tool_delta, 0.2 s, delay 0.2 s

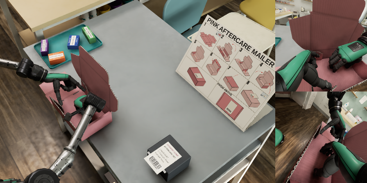R -224 1057 724, 2 100 0, -59 1 81, 61, tips 15 9 124, 21 84 126, 4 85 126, -13 85 121, -27 88 110. L -283 1027 806, 46 70 -54, -77 1 -63, 69, tips 18 9 123, 15 -106 123, 6 -43 74, -10 -40 66, -21 -39 59. Base. Camera 1895, 0 78 63, 100 0 0

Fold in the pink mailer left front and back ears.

R500498511503501500504t500500500i501503499m501504501r500500500 L498498497499500500501t500499500i502494498m500500500r500500501l500500500 B500500500
